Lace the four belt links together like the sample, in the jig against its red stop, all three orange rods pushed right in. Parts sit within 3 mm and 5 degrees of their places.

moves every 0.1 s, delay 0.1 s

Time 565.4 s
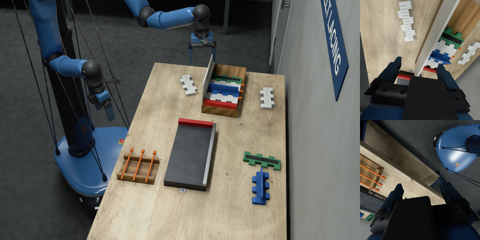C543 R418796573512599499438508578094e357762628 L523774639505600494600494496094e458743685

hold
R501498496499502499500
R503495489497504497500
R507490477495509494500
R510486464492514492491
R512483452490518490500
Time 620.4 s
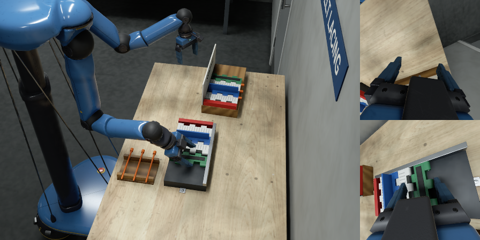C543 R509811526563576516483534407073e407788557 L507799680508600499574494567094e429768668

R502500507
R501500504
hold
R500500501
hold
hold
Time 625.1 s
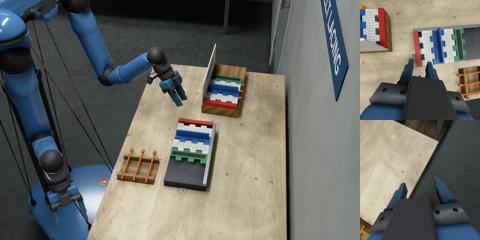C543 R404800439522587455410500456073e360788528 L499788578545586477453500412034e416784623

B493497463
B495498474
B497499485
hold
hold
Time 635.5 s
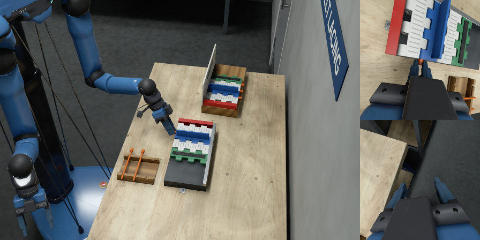C543 R380800434516587453405500467073e348788528 L489817565545584470483475405011e400788627

hold
L502500499499499499510
L501500499499499499514
hold
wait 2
L499499500
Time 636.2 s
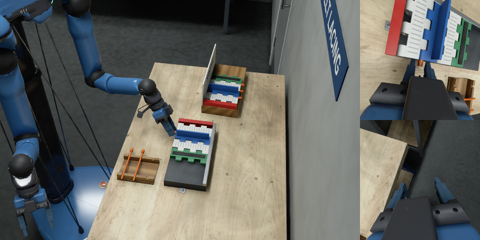C543 R381800434516587453405500467073e348788528 L490817564545584469483474405025e400788627

L496497501
L493496502
L488491502501502500500
L483486501502505500500
L480483497503511499500
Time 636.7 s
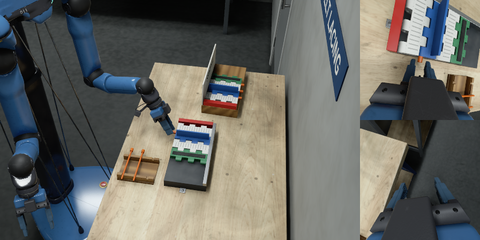C543 R381800434516587453405500467073e348788528 L487815565545584469482474405025e398788628

L479483493505518498503
L479486489508526497500
L480490486510532495505
L481493484510535493500
L481494484509536492500
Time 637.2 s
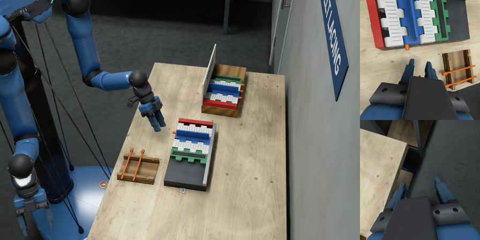C543 R380800434516587453405500467073e348788528 L476807560536586463445488417030e397788628

L481495484507536491500
L480497484506536490503
L480498484505537489500
L481499484503536489500
L484500485502532489500
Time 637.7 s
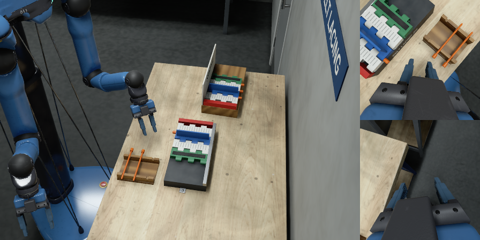C543 R380800434516587453405500467073e348788528 L465805552523586454405510471033e398788627

L486501488501528490500
L489501491500520494500
L493501495499512496500
L497500498499506498500
hold
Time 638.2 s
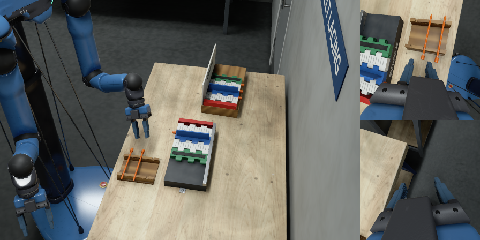C543 R380800434516587453405500467073e348788528 L458805546514584447404526515033e397788628

hold
hold
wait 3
L500506499
L500513497
L501521495
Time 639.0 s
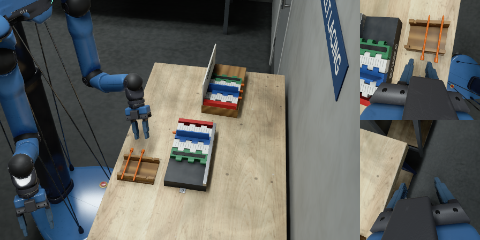C543 R380800434516587453405500467073e348788528 L458806545513583447405526516033e397788628

L502527494
L502525494
L501519494500499500494
L501512495
L501506496
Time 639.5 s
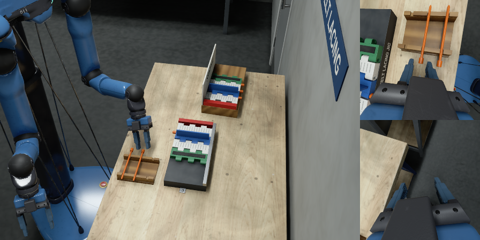C543 R380800434516587453405500467073e348788528 L459819542514584447405525516033e396788628

L500502498
hold
hold
hold
hold
L500500500500500500472
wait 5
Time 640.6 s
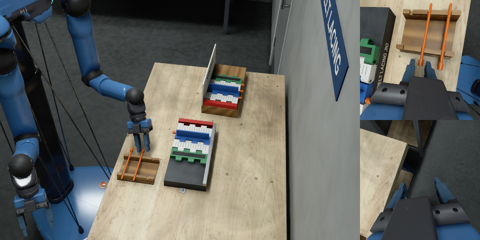C543 R380800434516587453405500467073e348788528 L459820541514584447405526516027e396788628

hold
hold
hold
hold
L500498501
L500494501
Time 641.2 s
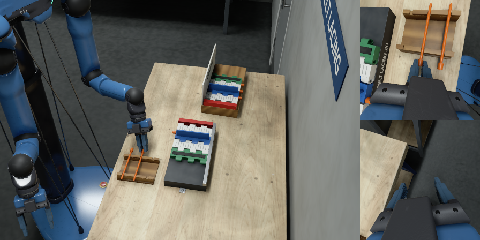C543 R380800434516587453405500467073e348788528 L459820541514584447405526516012e396788628

L499489501
L499483501501498501500
L498481503501492503500
L496483506500485505500
L493489509500478507500
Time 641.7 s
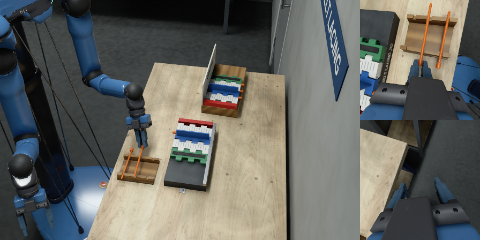C543 R380800434516587453405500467073e348788528 L459814542515584448403524511012e397788627

L491495512499471510500
L489499514497466511500
L489502515496464511500
L489503515495464511500
L489504514493464511500
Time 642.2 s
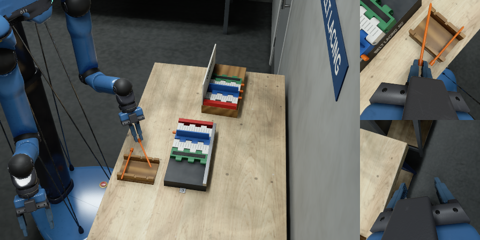C543 R380800434516587453405500467073e348788528 L454811548526586457410506457012e392788633

L489505514492464509500
L489506514491464508500
L490506514490466506500
L491506512490470505500
L493505509492477503500
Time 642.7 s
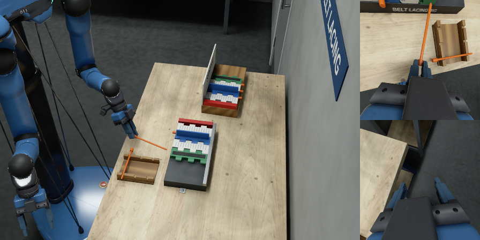C543 R380800434516587453405500467073e348788528 L448814556539585465458483411012e387787643

L496504506495484502500
L498503504497491501500
hold
hold
hold
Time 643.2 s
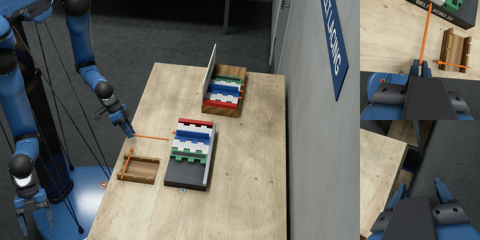C543 R380800434516587453405500467073e348788528 L446816559545584469483474405012e385786648

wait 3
L502500500
L505501499500499500500
L509502499
L511502499
L510502499
L508501499
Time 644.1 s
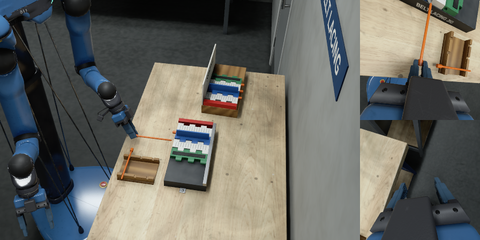C543 R380800434516587453405500467073e348788528 L449817559545584469483474405012e386786645

L506500499
L504499499
hold
hold
L500500500
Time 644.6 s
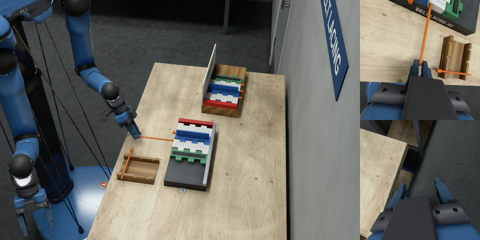C543 R380800434516587453405500467073e348788528 L452817558545584469483474405012e386787643

hold
L501500500
L503500500
L506500499
L511499498
L516499497
L520500496
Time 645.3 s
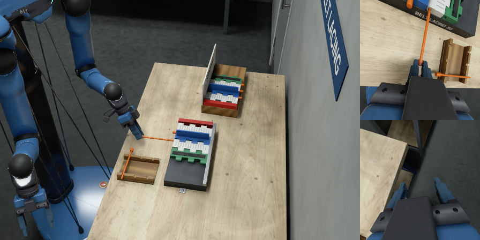C543 R380800434516587453405500467073e348788528 L456817558545584469483474405012e387787641

L523500496
L526499495
L527499495
L528499495
L527500495
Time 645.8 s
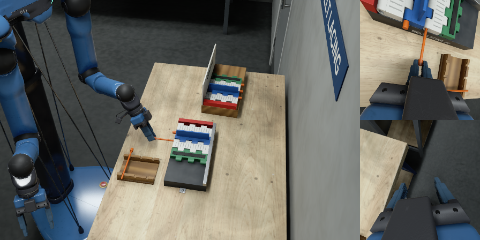C543 R380800434516587453405500467073e348788528 L469817555545584469483474405012e392788633

L527500495
L527499495
L524499496
L520500497
L515500498
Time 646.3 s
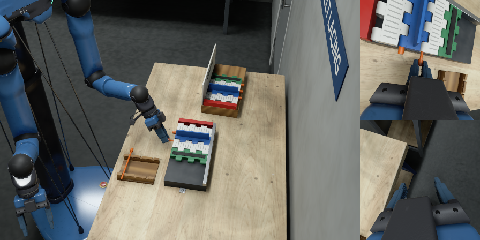C543 R380800434516587453405500467073e348788528 L484817553545584469483474405012e400787625

L510499498
L506499499
L504499499
L502499499500500499500
hold
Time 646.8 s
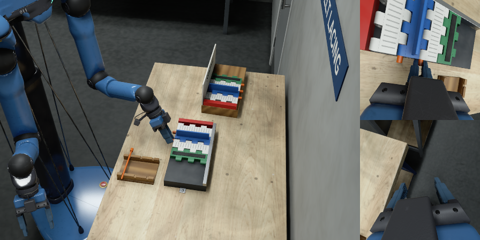C543 R380800434516587453405500467073e348788528 L488817552545584469483474405012e404787622

hold
L501500500500500500510
L501500500500500500514
hold
L500500500
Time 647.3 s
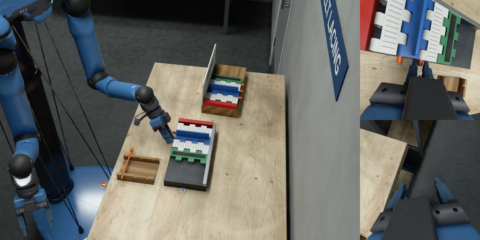C543 R380800434516587453405500467073e348788528 L488817552545584469483474405023e404787622

hold
hold
L497498500
L493496501
L487491502501502500500
L482486503502504499500
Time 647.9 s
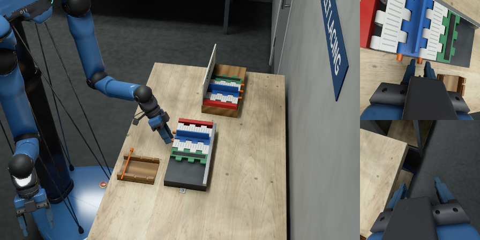C543 R381800434516587453405500467073e348788528 L486815552545584469483474405026e403787622

L477483502503511499500
L474482499505518498503
L474485498508526497500
L473490496510532495505
L473493495510535493500
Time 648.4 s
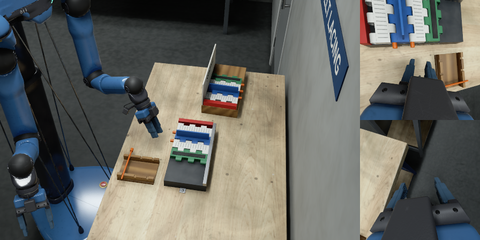C543 R380800434516587453405500467073e348788528 L472807552538585464451485414031e399788626

L473495496509536492500
L473496496508536491500
L473497495506536490503
L473498495505537489500
L474500496504536489500
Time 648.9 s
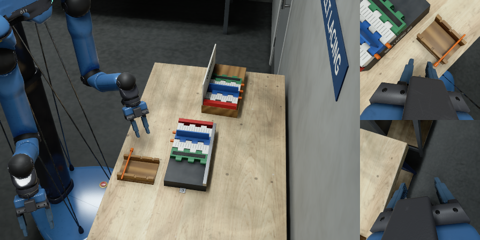C543 R380800434516587453405500467073e348788528 L457805549525586456407509464034e395788629

L476500496502532490500
L480501496500528491500
L485501498499520493500
L491501499499512496500
L496500499500506498500
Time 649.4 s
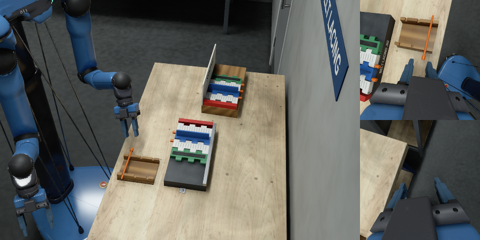C543 R380800434516587453405500467073e348788528 L447805548515584447404525513034e391788634

hold
L500500500
hold
hold
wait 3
L500506499
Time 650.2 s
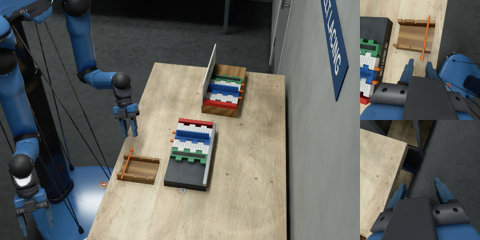C543 R380800434516587453405500467073e348788528 L446805547514584447405526516034e390788635

L501514498
L501522496
L501527494500500501500
L502525493
L502519493500500500494
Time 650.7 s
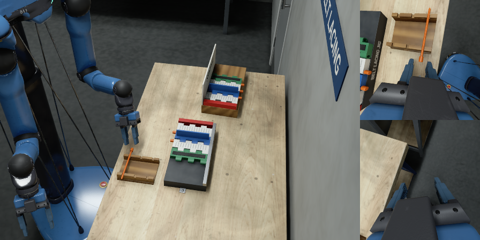C543 R380800434516587453405500467073e348788528 L446816545513584447405525516034e390788636

L501512495
L500506497
L500502499
hold
hold
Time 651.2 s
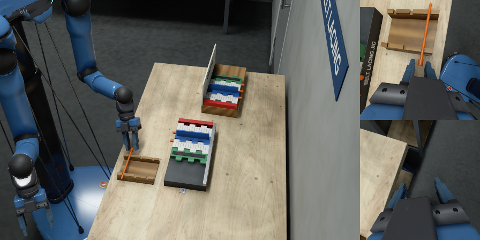C543 R380800434516587453405500467073e348788528 L447820543513584447405526516028e390788635

L500500500
hold
hold
L500500500500500500472
hold
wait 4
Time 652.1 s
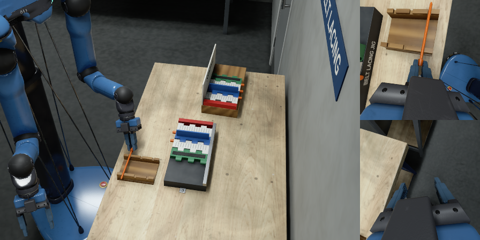C543 R380800434516587453405500467073e348788528 L447821543513584447405526516012e390788635

L500499500
L500495500
L500491500
L500486501500498501500
L499483501500495502500
L499483501500489504500
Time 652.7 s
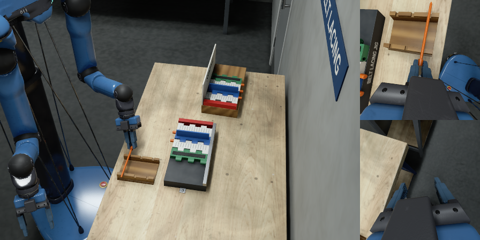C543 R380800434516587453405500467073e348788528 L447817543514584447404525515012e391788635

L498487501500482506500
L498494502500474508500
L497499502498468510500
L496502503497465512500
L497504503495464512500
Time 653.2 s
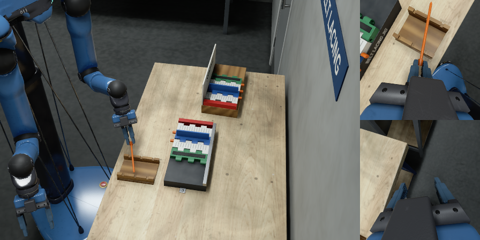C543 R380800434516587453405500467073e348788528 L446812544523586454404513476012e391788634

L497504503494464511500
L496504503493464510500
L496505503491464508500
L497505503490464507500
L498504503490468505500
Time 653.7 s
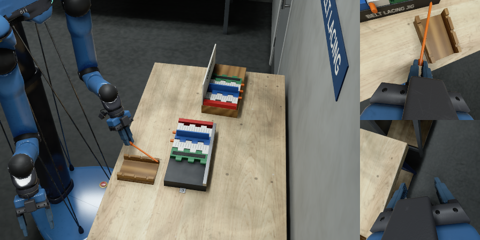C543 R380800434516587453405500467073e348788528 L444814546535586463440489420012e391788637

L498503502491473504500
L498502501494480503500
L499502501496488501500
L500501501498494500500
hold
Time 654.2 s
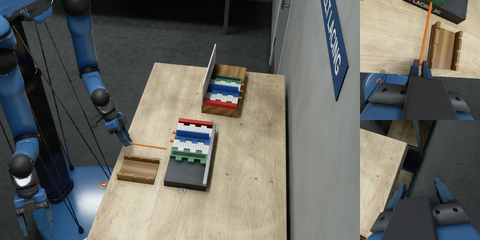C543 R380800434516587453405500467073e348788528 L443816547545584469481475405012e391788638

hold
hold
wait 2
L502501499
L505502499
L508502499
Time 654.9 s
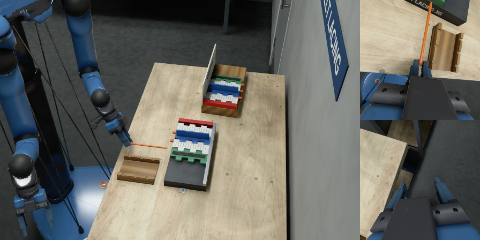C543 R380800434516587453405500467073e348788528 L444816547545584469483474405012e391788638

L511502499500500501500
L510501499
L508501499
L506500499
L504500499
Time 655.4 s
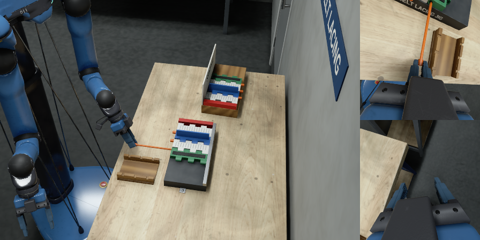C543 R380800434516587453405500467073e348788528 L449817546545584469483474405012e391788635

hold
L501499500
hold
hold
L503500499
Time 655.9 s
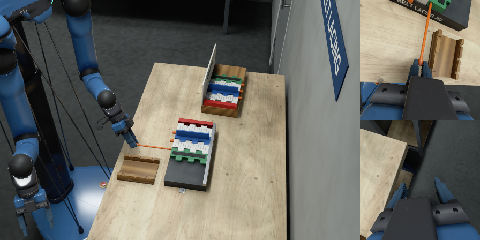C543 R380800434516587453405500467073e348788528 L450817546545584469483474405012e392788635

L506500499
L511500498
L516500497
L520500496
L523499496
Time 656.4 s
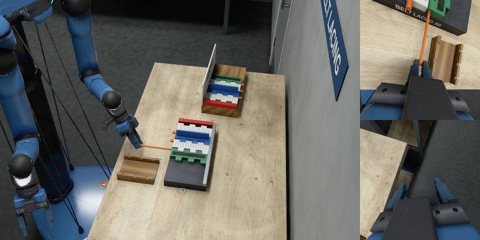C543 R380800434516587453405500467073e348788528 L455817545544584469483474405012e393788632

L526499495
L527499495
L527500495
L527500496
L527499496
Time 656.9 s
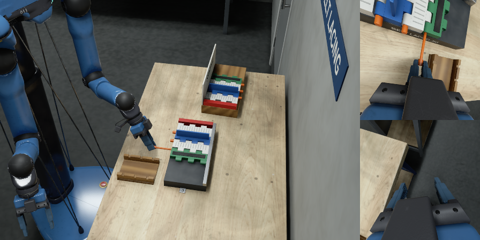C543 R380800434516587453405500467073e348788528 L470817542544584469483474405012e398787624

L527499495
L524499495
L520500496
L515500497
L511499499
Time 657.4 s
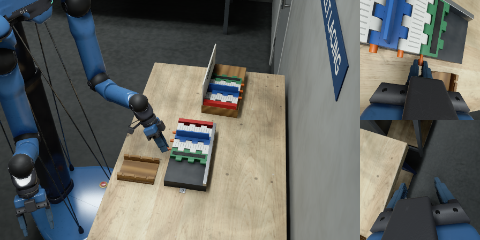C543 R381800434516587453405500467073e348788528 L483817540544584469483474405012e405786617

L506499499
L504500499
hold
hold
hold
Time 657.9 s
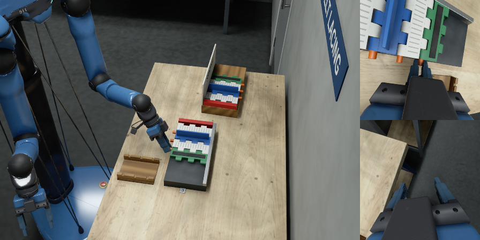C543 R380800434516587453405500467073e348788528 L485817539544584469483474405012e407785616

L501500500500500499510
L501500500500500499514
L500500500
hold
hold
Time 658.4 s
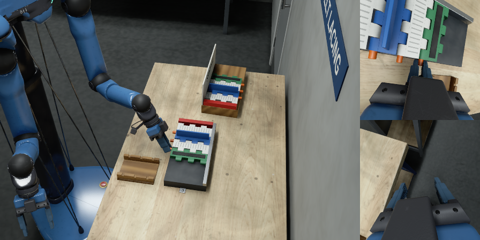C543 R380800434516587453405500467073e348788528 L485817539545584469483474405016e407786616

hold
hold
hold
L497498501
L493496502
L488490503500500500503
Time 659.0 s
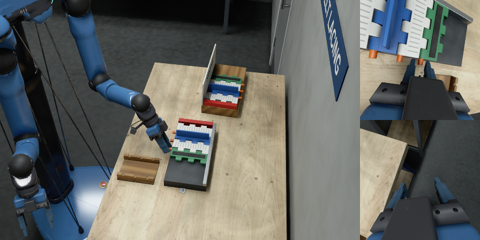C543 R380800434516587453405500467073e348788528 L484817540545584469483474405026e407786616

L483483504499500500526
L478474507499500501500
L474467510500500501540
L474465512500500501540
L477469513500500500540
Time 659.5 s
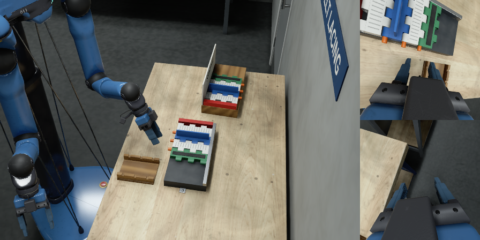C543 R380800434516587453405500467073e348788528 L473804543544584468483473405055e403787619

L483478510500500500528
L489486507501500500500
L495494503
L499498500
L500500500
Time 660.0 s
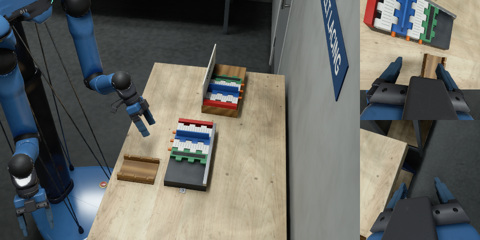C543 R380800434516587453405500467073e348788528 L466795547545584469483474405090e400787621

hold
hold
hold
hold
hold
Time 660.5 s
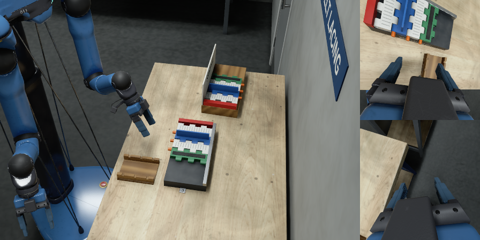C543 R380800434516587453405500467073e348788528 L466795547545584469483474405090e400787621

hold
hold
hold
hold
hold
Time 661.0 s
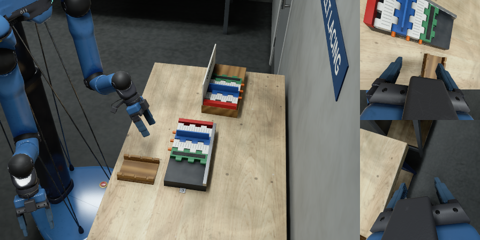C543 R380800434516587453405500467073e348788528 L466795547544584469483474405090e400787621

done
